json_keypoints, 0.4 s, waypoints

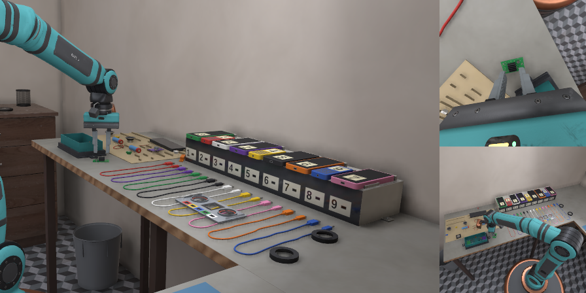R 344 395 37, 0 0 -100, -100 9 0, 28. Camera 289 -1100 360, 29 94 -20, 96 -29 5
{"arm": {"points": [343.7, 395.1, 157.0, 367.4, 393.3, 37.0, 319.9, 397.5, 37.0]}}

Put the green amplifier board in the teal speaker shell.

{"arm": {"points": [343.7, 395.1, 135.0, 367.4, 393.3, 15.0, 319.9, 397.5, 15.0]}}
